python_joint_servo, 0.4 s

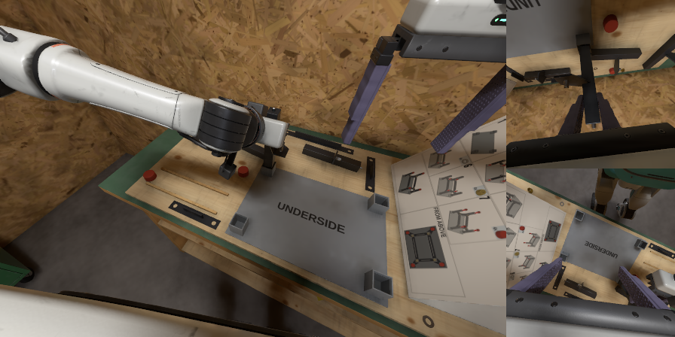R joints 131 39 -103 101 -57 98 -120, 405 -172 320, 0 0 -100, 0 100 0, 128. L joints 107 28 -109 121 -141 67 -84, 553 28 209, 79 -21 -57, 26 97 0, 30. Torso joints 356. Base. Head 9 49. Camera 147 12 507, 65 10 -75, 15 -99 0
right.servo_j([2.282, 0.682, -1.793, 1.758, -0.992, 1.706, -2.087])
right.gripper.move(0.128)
left.servo_j([1.868, 0.489, -1.909, 2.105, -2.464, 1.175, -1.470])
left.gripper.move(0.030)
torso.move(0.356)
base.move(0.000, 0.000, 0.000)
head.move(0.155, 0.853)

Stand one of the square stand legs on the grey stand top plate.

right.servo_j([2.282, 0.682, -1.793, 1.760, -0.992, 1.706, -2.086])
left.servo_j([1.845, 0.486, -1.920, 2.106, -2.502, 1.177, -1.453])
left.gripper.move(0.000)
